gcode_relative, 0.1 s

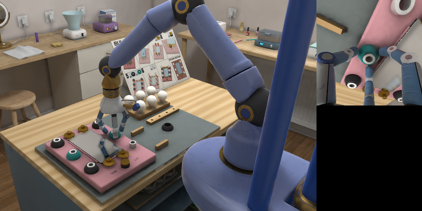R 504 129 59, -1 0 -100, 4 100 0, 47, tips 0 -32 146, 27 16 146, -27 16 146. Base. Camera -315 753 696, 61 -64 -46, -72 -69 1

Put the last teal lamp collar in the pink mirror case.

G91 G1 X-3.9 Y-12.5 Z6.2 A0.0 B0.0 C0.0 S56.4
